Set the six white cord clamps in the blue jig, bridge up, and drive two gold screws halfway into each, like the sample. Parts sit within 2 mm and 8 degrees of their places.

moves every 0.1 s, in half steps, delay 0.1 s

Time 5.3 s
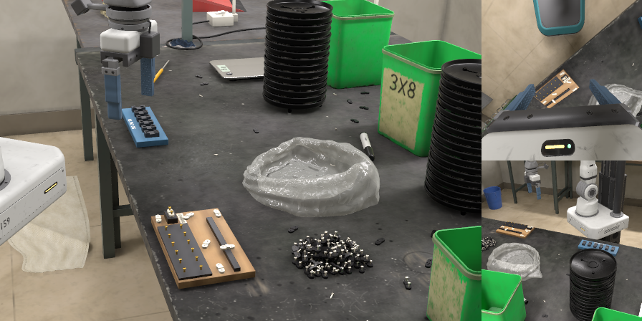C524 R460598526501600500530500595110e377510556

hold
R503492500500488500500
R507480501500470500460
R523476500500456500460
R546480500500452500460
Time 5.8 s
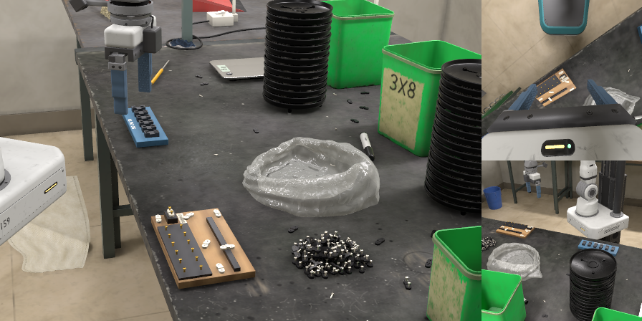C524 R462594526501600500512500599092e378510556

R564508499502452501460
R574544499500454500460
R567578499500454500460
R553600500500452500460
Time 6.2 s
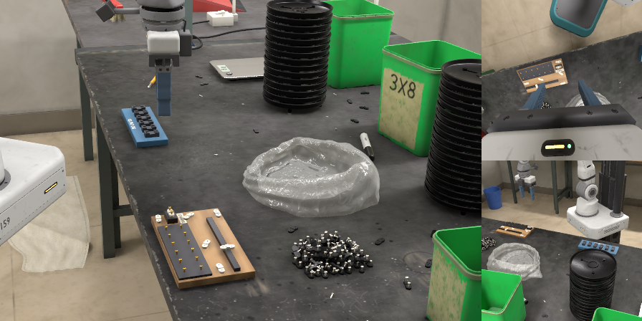C524 R476602526500600500477500597056e393512551

R536606500500452500460
R523600500501454498468
R513588500501454498500
R507576501498454499500
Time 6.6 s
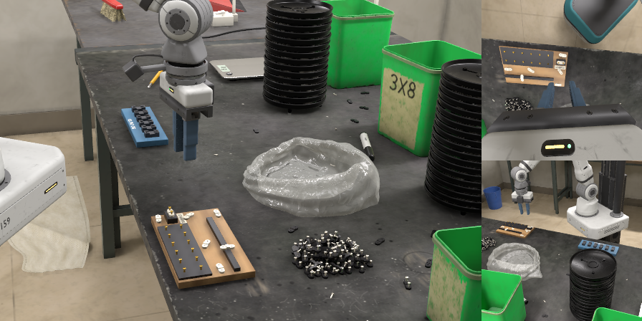C524 R482623526500600501445499584020e406516548

R504564501498452499500
R502550501500452500500
R500536500501462498500
R498526499500472500500
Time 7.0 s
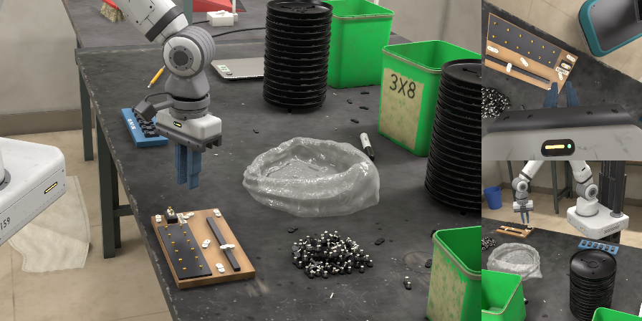C524 R483634526500600500421500562015e413519546

R498514499500484500500
hold
hold
R500500500
R500512500
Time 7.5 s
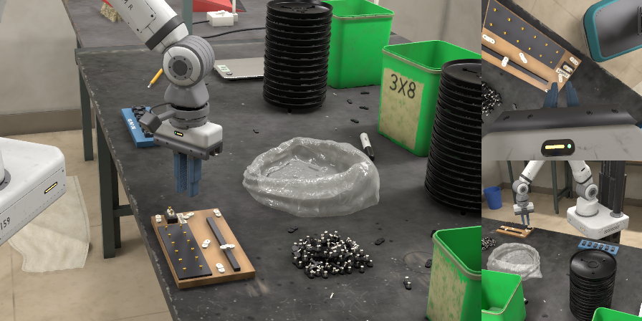C524 R483636526500600500417500556015e414519546

R503524500
R503528500
R501526498
R501522498
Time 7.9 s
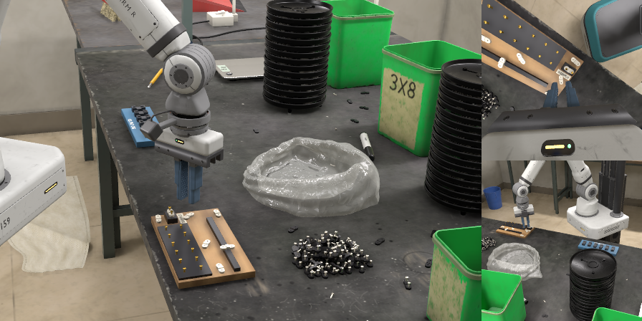C524 R483641526500600500417500556015e417521545

R501520498
R501518498
R500516500
R500514500
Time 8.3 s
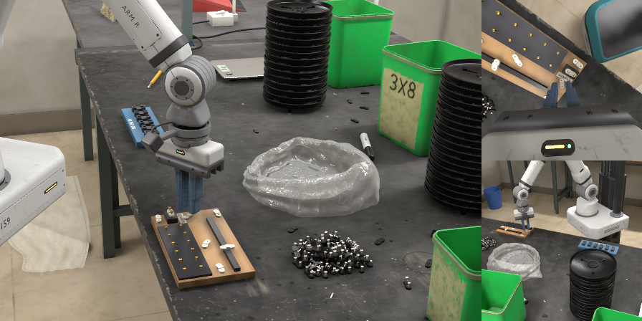C524 R483645525500600500417500556015e420522544

R500512500
R500510500
R500508500
hold
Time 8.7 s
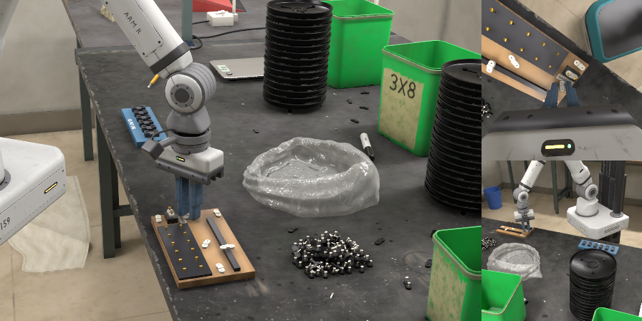C524 R484648525500600500417500556015e421523543

R500502500
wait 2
R500498500500502500500
R500496500500502500485
R500496500500500500500
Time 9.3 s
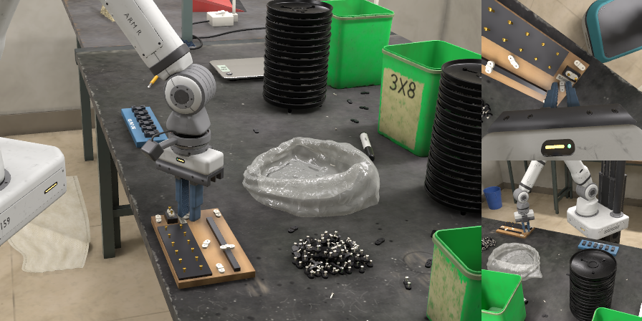C524 R483648525500600500418500557015e421523543

R500496500
hold
hold
hold
R500486500
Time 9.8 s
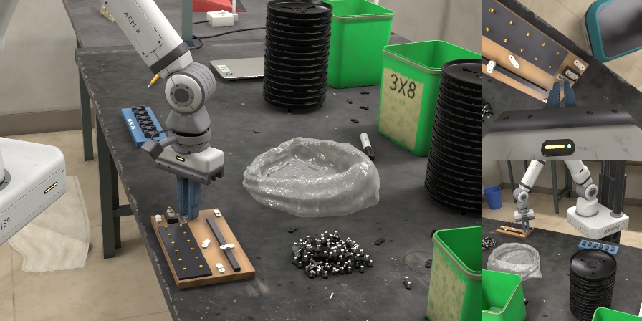C524 R484647525500600500417500556008e421523543

R498470503
R495454514500506500500
R491444531500512500500
R482440559500514500500
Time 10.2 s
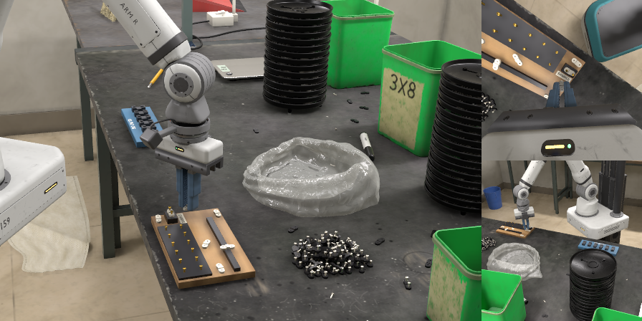C524 R483640527500600500419500559008e414519546

R472444585500514500500
R465454604500514500500
R463462616502514501500
R461470622502514501500
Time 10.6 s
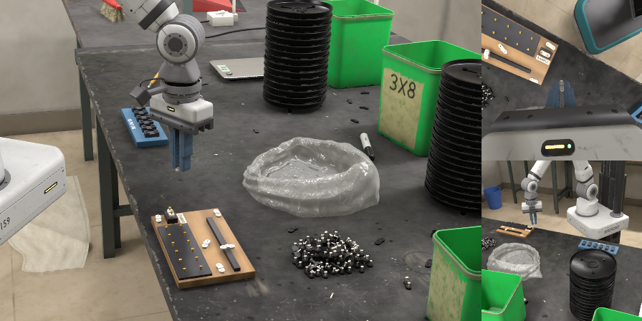C524 R477629546501600499426501567008e402514555

R462476625502514501500
R459482625502514501500
R459486628502514501500
R459490628500514500500
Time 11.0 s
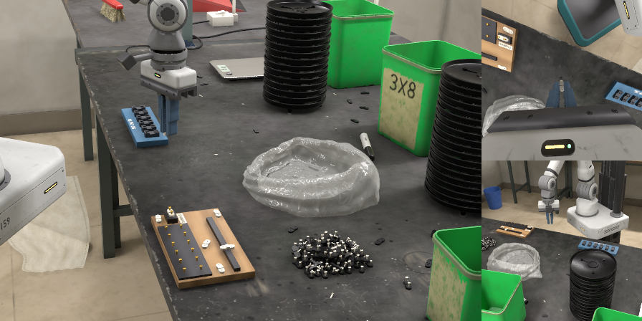C524 R469624572500600499433501574008e393512561

R459494628500514500500
R460496626503514500500
R462500627503516500500
R461504629502516501500
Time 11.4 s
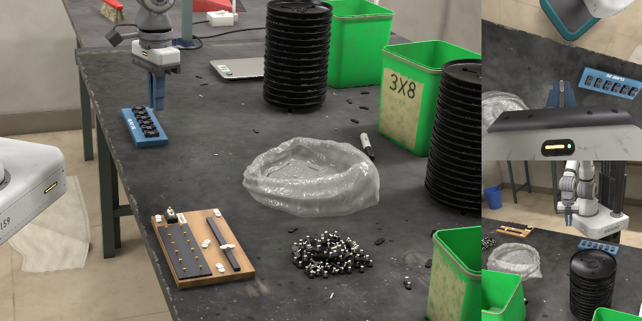C524 R460623599501600499441501581008e391512566

R461506629502514501500
R462510625502514501500
R462514620502514501500
R465518610503514500500
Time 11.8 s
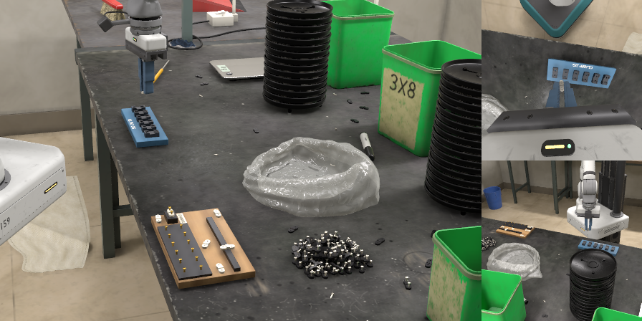C524 R452624625500600499450501587008e395514576

R470520598503514500500
R476522583502514501500
R482526569500514500500
R485528552500514500500
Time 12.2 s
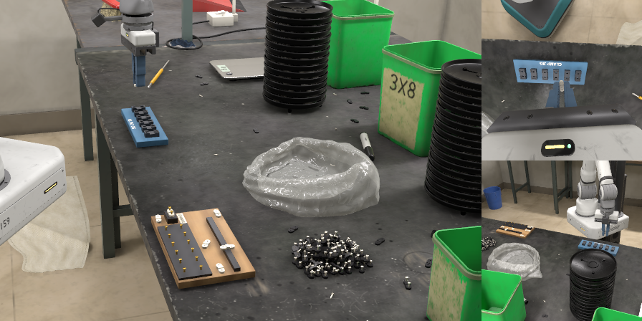C524 R446629645500600499460500591008e398518587

R486526537501514498500
R493522522503510500500
R497518510502508501500
hold
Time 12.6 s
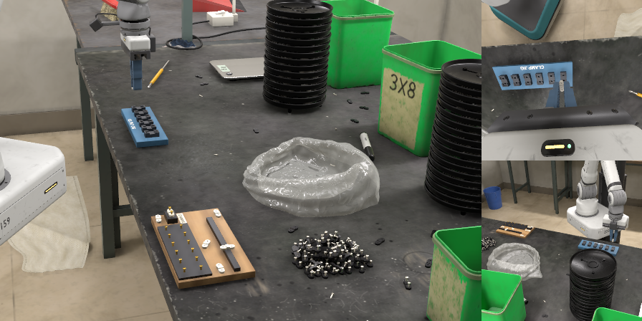C524 R443634652500600500468500595008e399520592

hold
hold
R500500500
R500502500
R500510500
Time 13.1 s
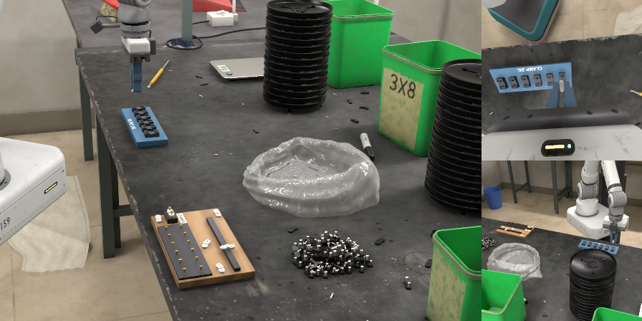C524 R443635652500600500469500595008e400520592

R502518501
R502520501
R502518501
R502516501
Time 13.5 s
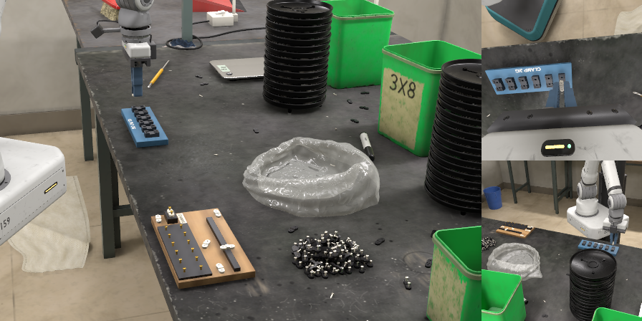C524 R444638652500600500469500595008e401522594

R502514501
R500512500
R500510500
R500508500
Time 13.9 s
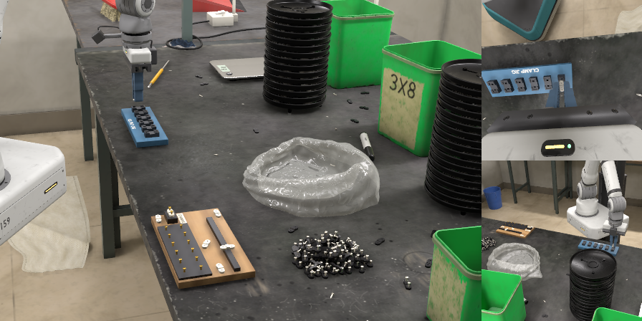C524 R444641653500600500469500595008e402522596

R500506500
R500504500
hold
hold
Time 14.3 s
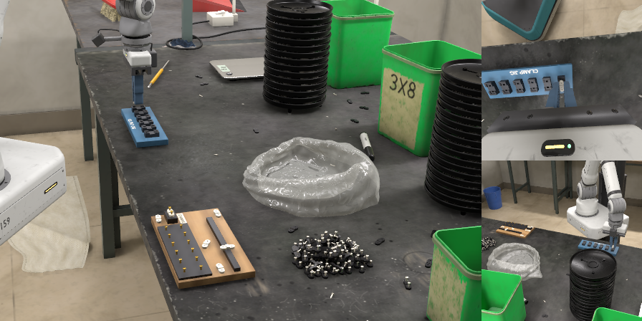C524 R444642653500600500469500595008e403523596

hold
R500504500
R500510500
R500512500
R500508500
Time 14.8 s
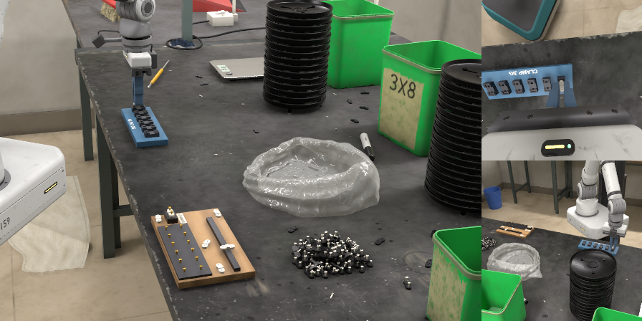C524 R444644653500600500469500595008e403523597

R498506499
R500506500
R500504500
hold
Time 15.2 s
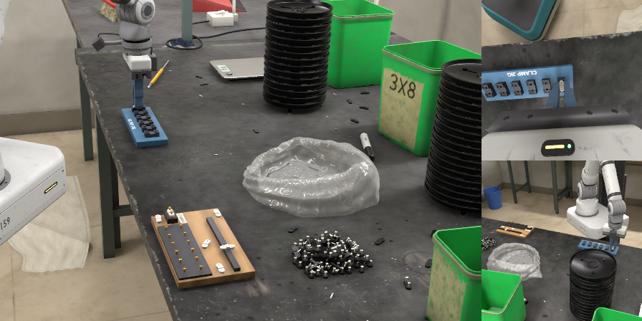C524 R444645653500600500469500595008e403524597

hold
R500504500498500499510
R500504500498500499506
hold
hold
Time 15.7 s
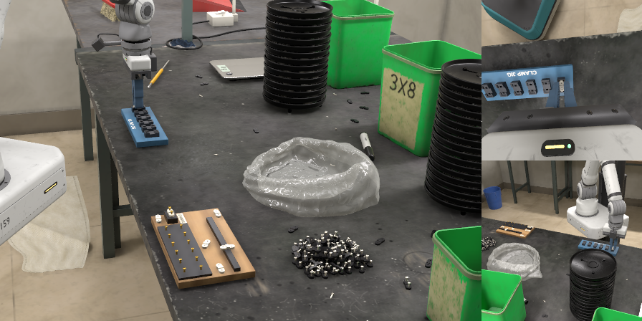C524 R444645652501600500469500595015e403524597

hold
hold
R500502500
R500500500
R500498500
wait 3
R500486500
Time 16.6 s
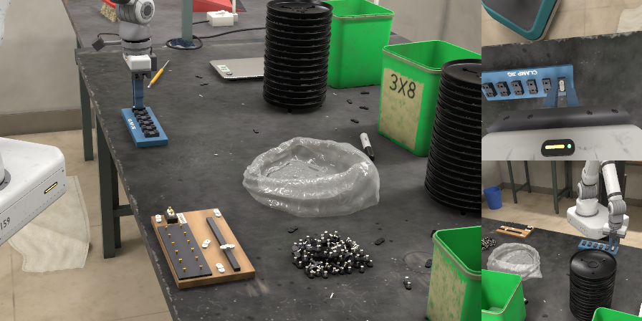C524 R444645652501600500469501595014e403524597

R501472496
R508464476
R518462451
R529466424
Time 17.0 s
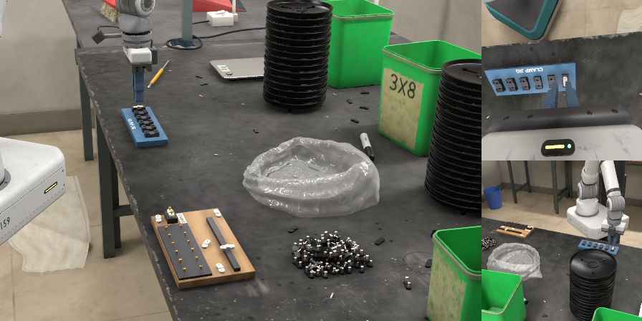C524 R446638647501600500469500595014e401520591

R535470406
R540476389500502500500
R544480382
R544484378
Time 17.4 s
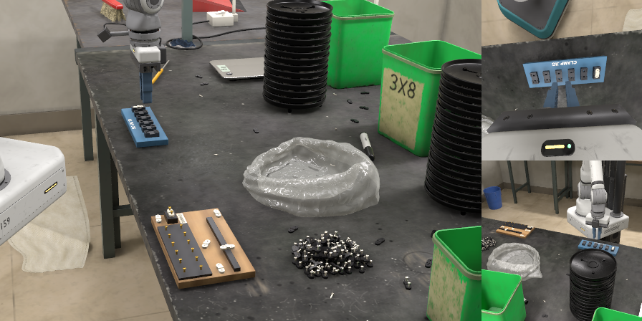C524 R454633625501600501470500595014e399516578

R546488376
R547490374
R547492377499502502500
R546494376
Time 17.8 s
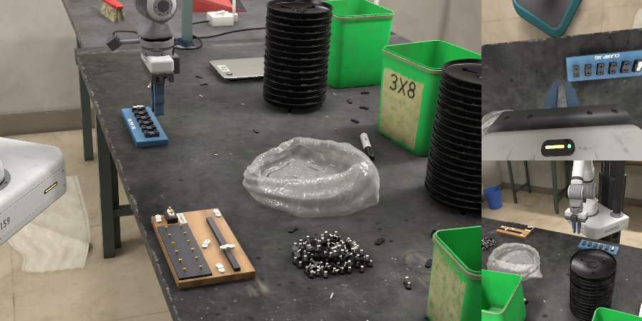C524 R464630599500600501470499595014e398514568

R547496374
R547498374
R548500376
R548502376
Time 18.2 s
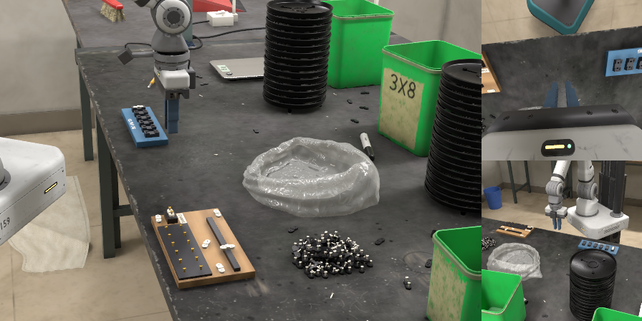C524 R473630573500600501470499595014e401514561

R548502376
R547504374498502499500
R547506374
R548508376
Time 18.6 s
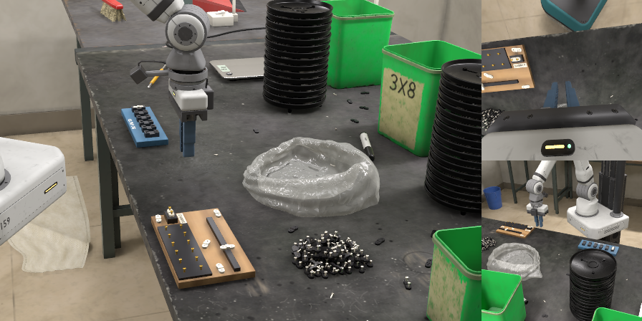C524 R483630546500600501471499596014e409517553

R548508376
R547512377
R545514383
R541516395
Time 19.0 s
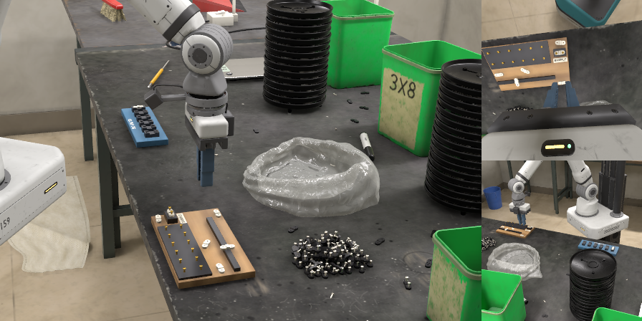C524 R492632521500600500471500596014e419522543

R537518407
R533518419498502499500
R527520432
R520522448
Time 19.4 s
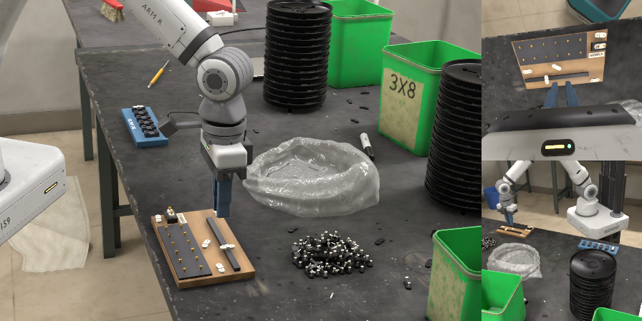C524 R499636503500600500472500596014e427528534

R515522461
R508520476
R504516488
R502508497500500500500
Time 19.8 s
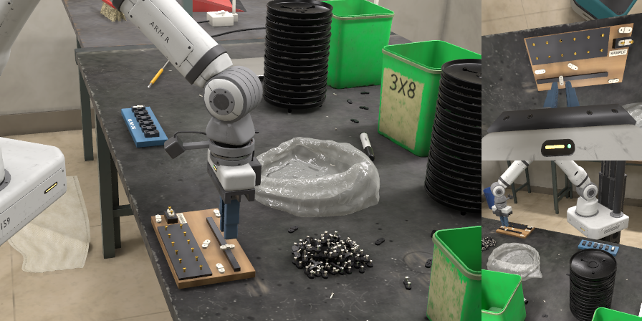C524 R501640498500600500472500596014e430532531

R500502500
hold
hold
R499506502
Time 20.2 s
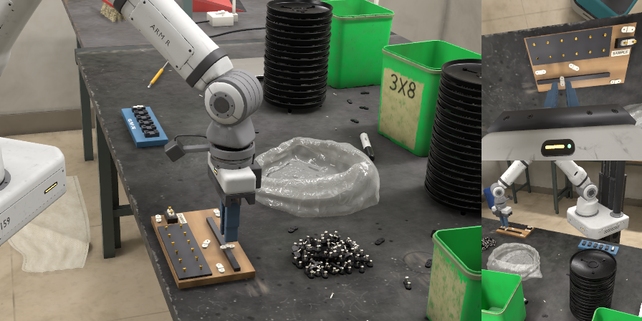C524 R501641497500600500472500596014e430532531

R499514502500502500500
R499516502
R499512502
R499510502
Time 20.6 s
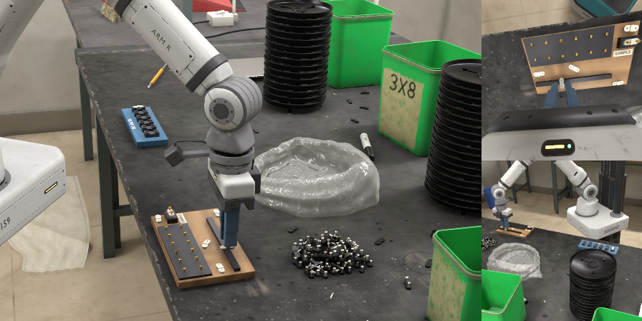C524 R501644498500600500473500596014e431533530

R500510500
R500508500
R500504500
R500502500
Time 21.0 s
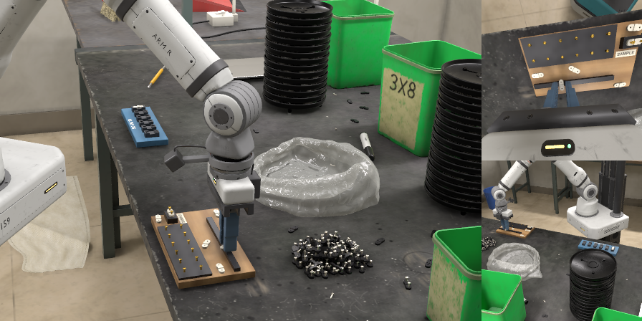C524 R501645498500600500473500596014e432533530

R500502500500500500486
hold
hold
hold
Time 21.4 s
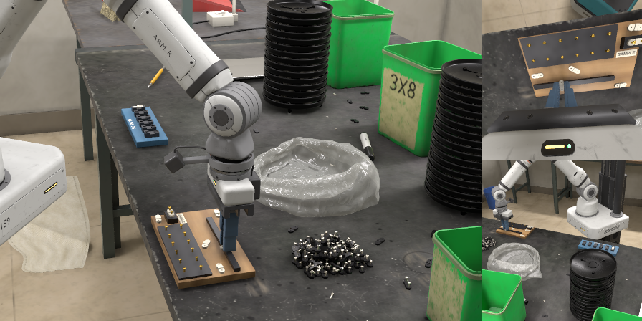C524 R501646498500600500473500596008e432534530

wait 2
R500486500
R498470503
R490460525
R481460551
